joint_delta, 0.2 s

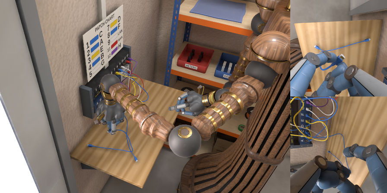R joints 1 5 -79 125 -50 -104 -91, 421 157 243, 82 1 -58, -48 56 -68, 0, tips 0 18 152, 27 0 179, 0 -25 110, -27 0 179. L joints 66 80 -92 100 -102 89 72, 670 440 263, 2 1 -100, 78 63 2, 0, tips 0 -33 117, 19 0 181, 0 8 149, -10 0 179. Torso joints 483. Base. Camera 266 1226 1254, 22 -72 -66, -94 -34 5

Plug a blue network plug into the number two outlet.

Rt500503499i500500500m500499503r499500500 L496501500498505504495500t500499505i493500497m500509491r508500495 B500500500
